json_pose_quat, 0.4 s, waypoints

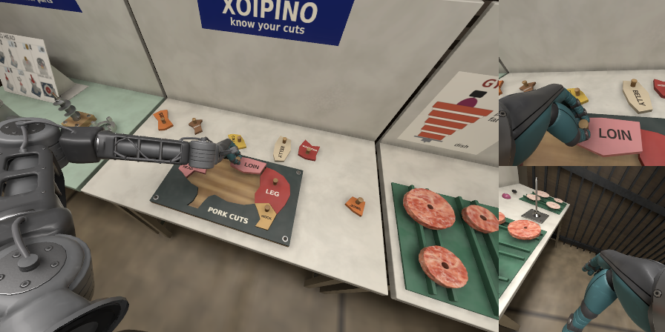R 360 -388 247, 15 12 -98, 21 -97 -9, 96, tips 15 -12 123, 21 106 124, 4 106 125, -13 107 122. L 503 388 65, 33 -29 -90, -63 -77 1, 9, tips 15 -33 124, 24 -56 125, 6 -57 125, -11 -43 56. Base. Head 43 55. Camera 213 50 644, 42 40 -82, 69 -73 0
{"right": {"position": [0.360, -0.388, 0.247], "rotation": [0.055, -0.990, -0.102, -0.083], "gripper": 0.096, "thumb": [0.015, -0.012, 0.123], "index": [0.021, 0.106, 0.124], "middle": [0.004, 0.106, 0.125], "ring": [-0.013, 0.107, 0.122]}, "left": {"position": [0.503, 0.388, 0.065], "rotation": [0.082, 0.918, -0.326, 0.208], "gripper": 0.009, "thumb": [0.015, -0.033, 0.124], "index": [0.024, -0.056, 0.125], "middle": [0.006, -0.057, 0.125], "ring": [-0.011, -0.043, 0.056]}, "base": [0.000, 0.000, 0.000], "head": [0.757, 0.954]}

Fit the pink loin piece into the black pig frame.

{"left": {"position": [0.503, 0.388, 0.057], "rotation": [0.083, 0.920, -0.330, 0.195], "gripper": 0.000, "thumb": [0.016, -0.045, 0.121], "index": [0.023, -0.050, 0.124], "middle": [0.006, -0.051, 0.122]}}
